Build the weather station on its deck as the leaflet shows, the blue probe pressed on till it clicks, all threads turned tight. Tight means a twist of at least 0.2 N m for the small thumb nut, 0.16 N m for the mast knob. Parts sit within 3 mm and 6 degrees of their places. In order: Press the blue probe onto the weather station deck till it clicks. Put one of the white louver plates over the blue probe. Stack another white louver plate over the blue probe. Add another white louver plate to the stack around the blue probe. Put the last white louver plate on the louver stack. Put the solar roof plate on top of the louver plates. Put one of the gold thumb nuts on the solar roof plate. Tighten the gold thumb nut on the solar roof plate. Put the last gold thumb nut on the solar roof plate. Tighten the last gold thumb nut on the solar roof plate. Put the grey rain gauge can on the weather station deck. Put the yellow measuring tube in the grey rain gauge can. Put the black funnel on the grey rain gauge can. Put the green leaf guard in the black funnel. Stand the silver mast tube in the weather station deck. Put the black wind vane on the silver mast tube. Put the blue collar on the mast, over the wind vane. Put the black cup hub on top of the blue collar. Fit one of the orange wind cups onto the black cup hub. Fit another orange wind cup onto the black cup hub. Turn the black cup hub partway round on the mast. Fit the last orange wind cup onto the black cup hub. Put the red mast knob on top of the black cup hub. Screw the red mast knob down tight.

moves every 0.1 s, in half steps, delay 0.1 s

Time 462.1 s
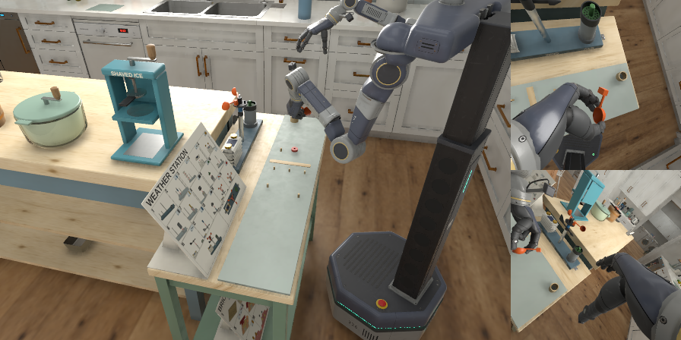C537 R559644655483598497403483481096t515488623i521606624m504606625r487607622l472604602e663627656 L548685596569560541571434476027t515474624i524433626m506431625r490457556l478458551e573677514

hold
hold
hold
L472482492504492493500
L442466487506484484500
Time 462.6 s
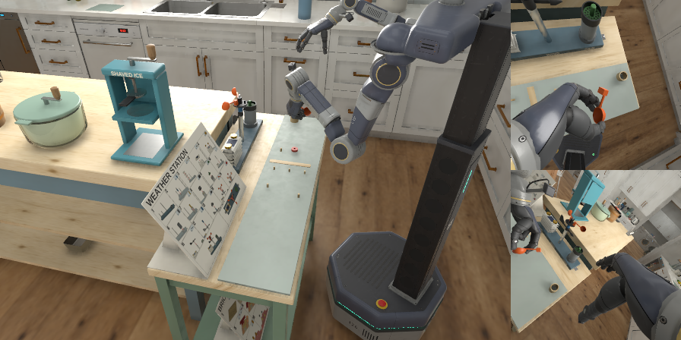C537 R559644654483598497403483481096t515488623i521606624m504606625r487607622l472604602e663627655 L548685596569559541571434476027t515474624i524433626m506431625r490457556l478458551e573677514

L421454482508480478500
L411448481511476475500
L406446480512474474500
L408446481512474474500
L409446483511476475500
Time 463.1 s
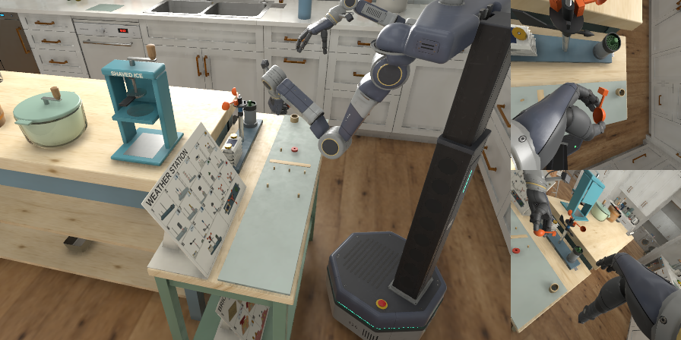C537 R559644654483598497403483481096t515488623i521606624m504606625r487607622l472604602e663627655 L527672593570541559560422483027t515474624i524433626m506431625r490457556l478458551e561672517

L409448483511476475500
L411458481511474475500
L417472483510476477500
L440496487509482484500
L467512492505490491500
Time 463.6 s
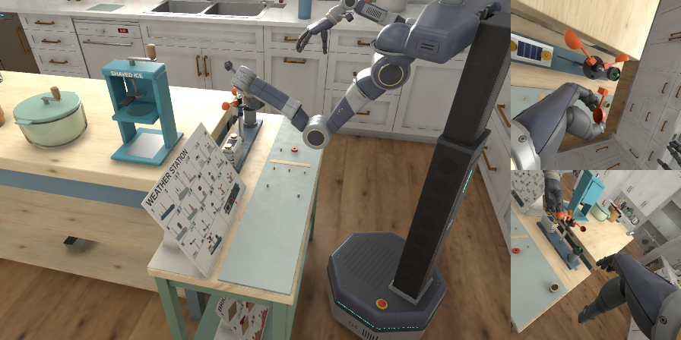C537 R559644654483598497403483481096t515488623i521606624m504606625r487607622l472604602e663627655 L502660589561518577543411487027t515474624i524433626m506431625r490457556l478458551e547663520

L488512495501494496500
hold
hold
hold
hold
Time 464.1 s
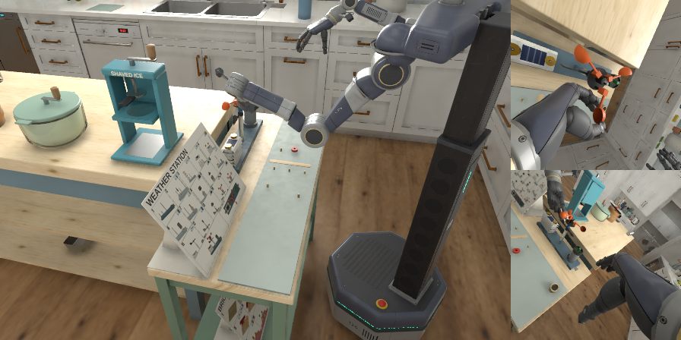C537 R559644654483598497403483481096t515488623i521606624m504606625r487607622l472604602e663627655 L497661588557514581540409487027t515474624i524433626m506431625r490457556l478458551e546662520

hold
hold
L504500498
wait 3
L504504498500502500500
L506508500500504500500
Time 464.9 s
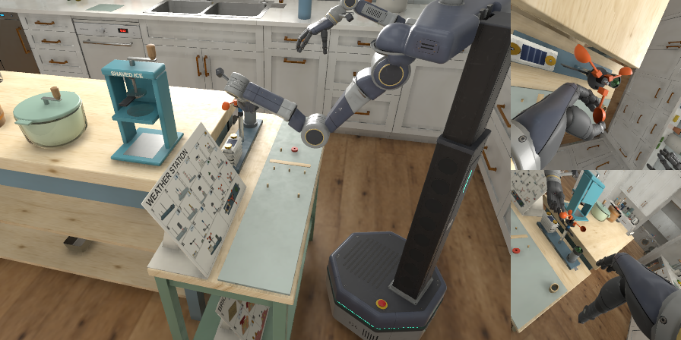C537 R559644654483599497403483481096t515488623i521606624m504606625r487607622l472604602e663627655 L497662588558514581540409487027t515474624i524433626m506431625r490457556l478458551e546663520

L503506500
L503502500
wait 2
L501500498
L503502500499498502500
L503506500
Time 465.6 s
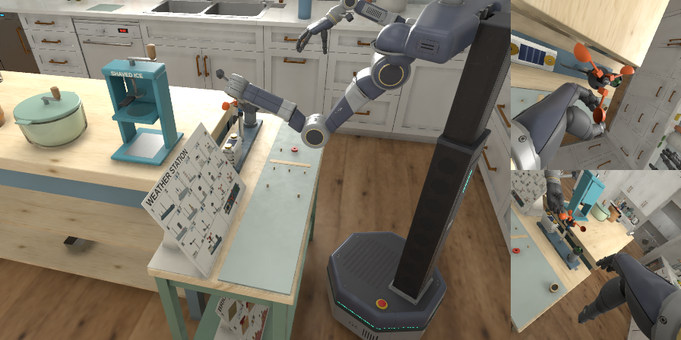C537 R559644654483598497403483481096t515488623i521606624m504606625r487607622l472604602e663627655 L498663588559514580539409487027t515474624i524433626m506431625r490457556l478458551e547663520

L503506500
hold
L501500498
hold
hold
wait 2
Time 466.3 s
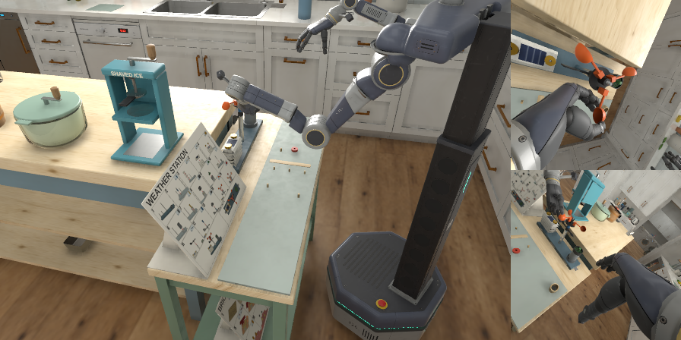C537 R559644654483599497403483481096t515488623i521606624m504606625r487607622l472604602e663627655 L498664589558515580540409488027t515474624i524433626m506431625r490457556l478458551e547663519

L501498498
L498498499
L501498498
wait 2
L501500498
hold
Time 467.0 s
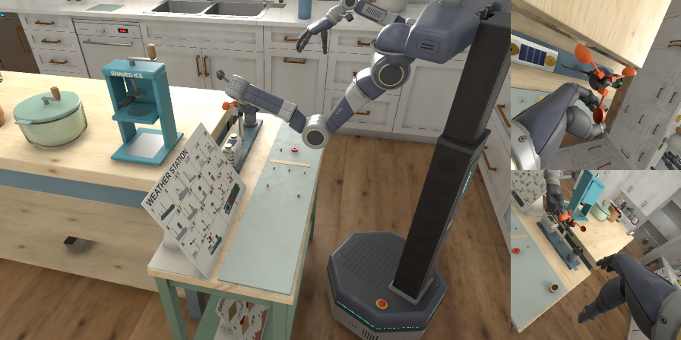C537 R559644654483599497403483481096t515488623i521606624m504606625r487607622l472604602e663627655 L497664589558515580540409488027t515474624i524433626m506431625r490457556l478458551e547663519

hold
hold
hold
L503504500502498501500
L504508501503496505500
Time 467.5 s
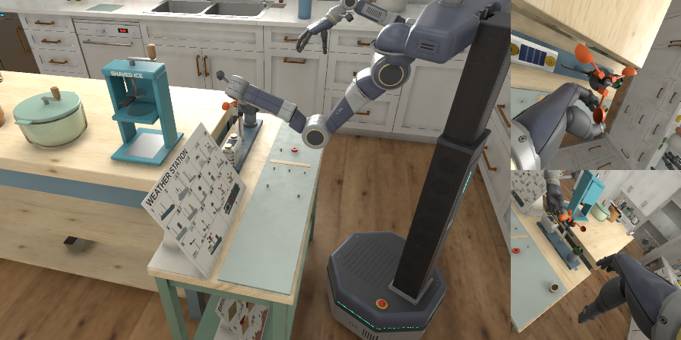C537 R559644654483599497403483481096t515488623i521606624m504606625r487607622l472604602e663627655 L497665589558515580540409488027t515474624i524433626m506431625r490457556l478458551e547663519

L506512500
L504512498502498501500
L501510498502498501500
L503506500500498503500
L503502500
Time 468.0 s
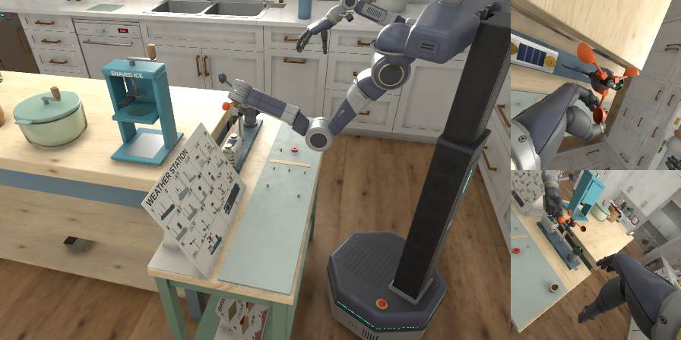C537 R559644654483598497403483481096t515488623i521606624m504606625r487607622l472604602e663627655 L498668589556515582543411487027t515474624i524433626m506431625r490457556l478458551e550666519

hold
L501500498
hold
Lt501487497i499507498m500507498
Lt500495499i500502499m500502499
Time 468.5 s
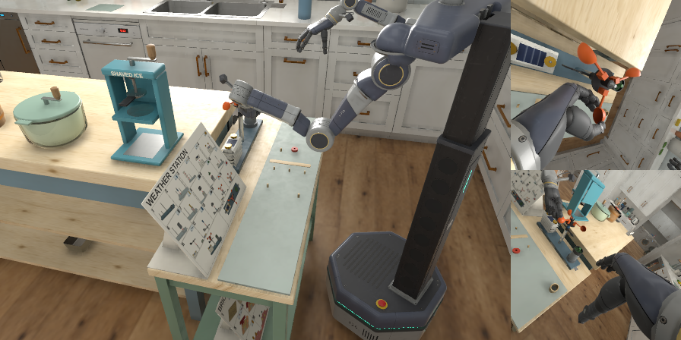C537 R559644654483598497403483481096t515488623i521606624m504606625r487607622l472604602e663627655 L498668589555515582544411487027t515474624i524433626m506431625r490457556l478458551e551666519

Lt500501500i500499500m500499500
Lt500502500i500498500m500498500
Lt500503500i500497500m500497500
Lt500503500i500496500m500496500
Lt501506500i500493500m500494500r500502504l501502503
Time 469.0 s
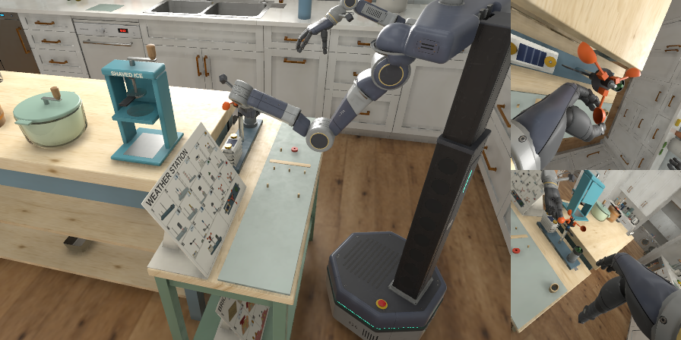C537 R559644654483599497403483481096t515488623i521606624m504606625r487607622l472604602e663627655 L498668589555515582544411487033t514477624i524430625m506429625r490457556l478458551e551666519

Lt501504500m500496500r500501504l500501503
Lr500502507l500502506
Lt500501500l500501503
Lr500500503l500500503
Lr500500502l501500502
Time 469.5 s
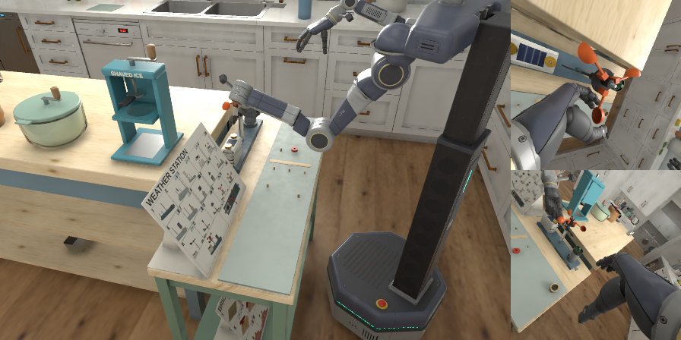C537 R559644654483599497403483481096t515488623i521606624m504606625r487607622l472604602e663627655 L498668589555515582544411487043t515482624i524424625m506424625r490460563l478461557e551666519

Lr500500502
hold
Lr500500502l500500501
L500498494t500497500i500503500m500503500
L491496474500502503500t500495500i499503500m500502500r500501500
L488496453498504506500t500498500i500502500m500502500r500501500
L512508450493508515500t500494499i500503499m500503499r500500499
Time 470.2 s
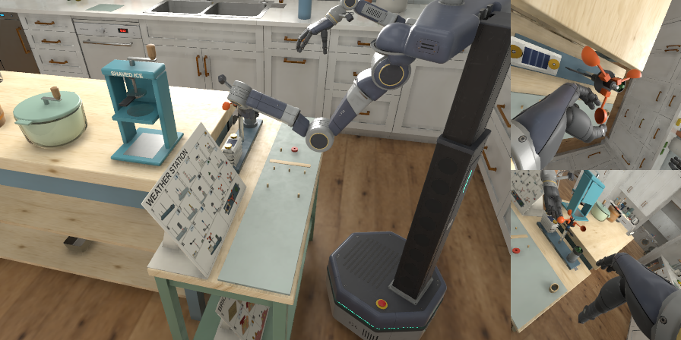C537 R559644654483598497403483481096t515488623i521606624m504606625r487607622l472604602e663627655 L496668585556516581545411487038t515479624i524426625m506426625r490460566l478461559e550666518

L542520460486514525500t500501500i500501500m500501500r500499500e528522474
L560526470485518529500
L563526473485520529500i500499501r500500501
L562528474484520528500i500499500
L558528476484518528500
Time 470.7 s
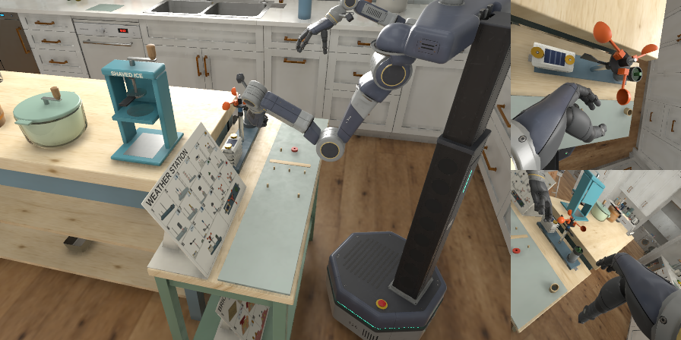C537 R559644654483598497403483481096t515488623i521606624m504606625r487607622l472604602e663627655 L509675575560540569563423490038t515480624i524427626m506427625r490460566l478461559e558671512

L548528484485518529500
L539528491485518529500
L533526499484518528500
L527526505484518528500
L525526508485518529500
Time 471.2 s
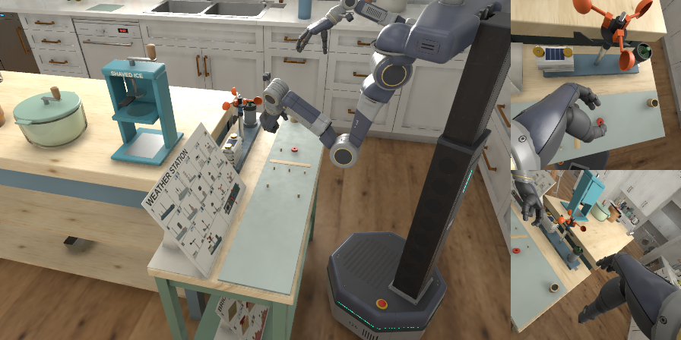C537 R559644654483599497403483481096t515488623i521606624m504606625r487607622l472604602e663627655 L520684572556565552580441488038t515480624i524426625m506427625r490460566l478461559e570676509

L523528510485518529500
L523528510484518528500
L525528508484518528500
L525528508485518529500
L525530508485518529500
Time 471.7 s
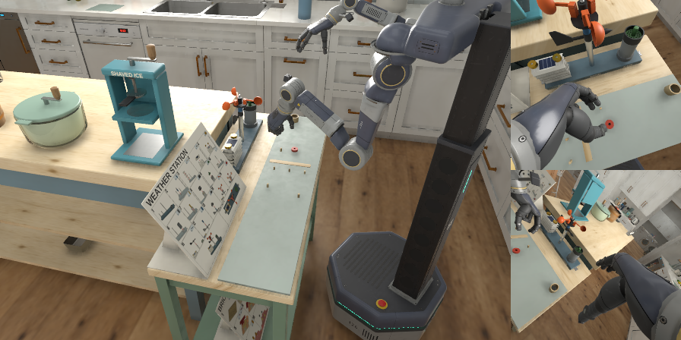C537 R559644654483599497403483481096t515488623i521606624m504606625r487607622l472604602e663627655 L525693574542585532591463480038t515480624i524426625m506427625r490460566l478461559e579679508

L525530508485518529500
L526530509485518529500
L525530508484518528500
L525530508484518528500
L525530508486518528500
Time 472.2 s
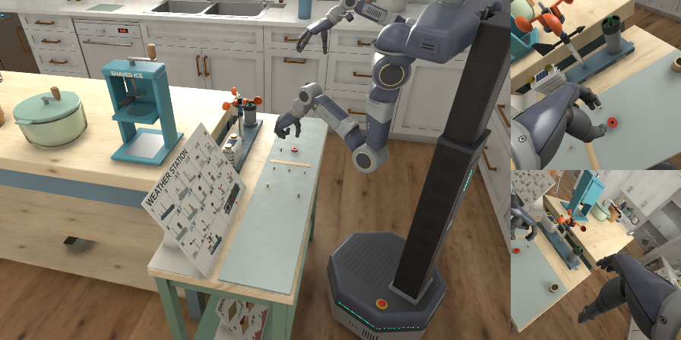C537 R559644654483598497403483481096t515488623i521606624m504606625r487607622l472604602e663627655 L531702576520597512593484468038t515480624i524426625m506427625r490460566l478461559e590680506

L525530508486518528500
L522526506488514524500
L516518503491510516500
L509510502
L503502500500500503500
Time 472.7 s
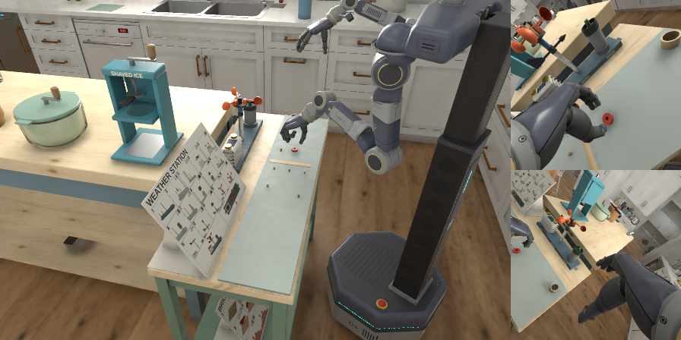C537 R559644654483598497403483481096t515488623i521606624m504606625r487607622l472604602e663627655 L535708578501600500590499456038t515480624i524426625m506427625r490460566l478461559e600679503

L500500497
L500500497500500500500
L501502496
L501518496
L501538496
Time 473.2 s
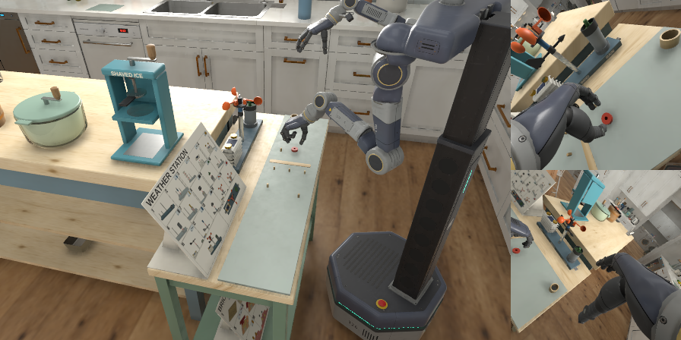C537 R559644654483598497403483481096t515488623i521606624m504606625r487607622l472604602e663627655 L535709578500600500590500457038t515480624i524426625m506427625r490460566l478461559e601679502

L501546498
L501540498
L503522497
hold
L501500498
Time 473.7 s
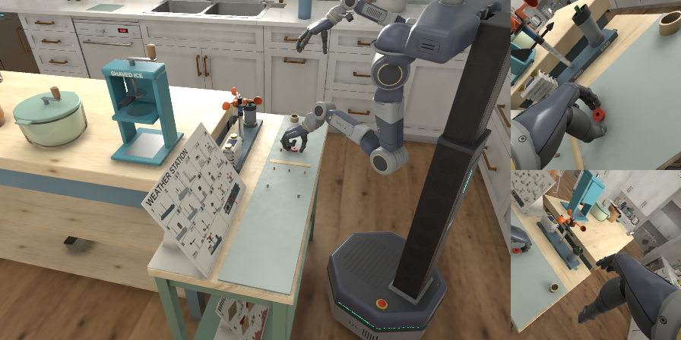C537 R559644654483598497403483481096t515488623i521606624m504606625r487607622l472604602e663627655 L536719577500600500590500457038t515480624i524426625m506427625r490460566l478461559e604679501

hold
Lt500496500i500504500m500504500
Lt500489500i500512500m500511500
Lt501493499i500503499m500503499r500500499
Lt501485497i499506499m500506498r500500497l501500498
Lt502480494i499509498m500509497
Li499510498r500500497l501500497
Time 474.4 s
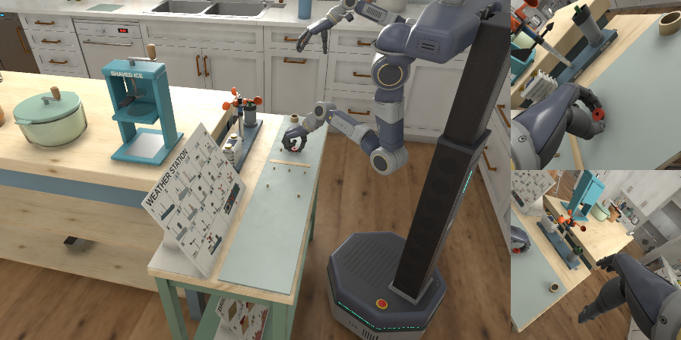C537 R559644654483598497403483481096t515488623i521606624m504606625r487607622l472604602e663627655 L536719577500600500590500457023t516471623i524433625m506433624r490460565l479461559e604679501

Lt501485495i499510497r500500497
Lt501484495i498510497r500500497l500500498
Lr500500497l500500498
Lr500500497l500499498
hold
